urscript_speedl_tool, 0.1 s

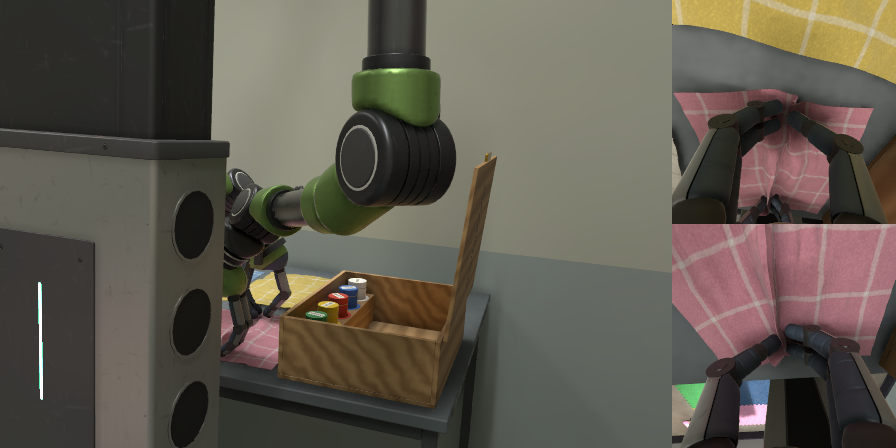R -172 385 953, 2 100 -1, 96 -2 -28, 4, tips 0 -11 143, 12 10 145, -12 10 145. L -126 385 1136, -2 100 1, 98 2 -19, 5, tips 0 12 143, 12 -10 145, -12 -10 145. Base. Camera 1200, 1 18 98, 100 -5 0

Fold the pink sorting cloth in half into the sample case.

speedl(in_tool([0.000, 0.000, 0.000, 0.00, 0.00, 0.00]), a=5) # right
rq_move(230) # right
set_thumb([0.000, -0.026, 0.005]) # right
set_index([0.000, 0.024, 0.005]) # right
set_middle([0.000, 0.033, 0.005]) # right
speedl(in_tool([0.000, 0.000, 0.000, 0.00, 0.00, 0.00]), a=5) # left
rq_move(228) # left
set_thumb([0.000, 0.024, 0.001]) # left
set_index([0.000, -0.028, 0.011]) # left
set_middle([0.000, -0.027, 0.013]) # left
set_base([0.000, 0.000, 0.00])
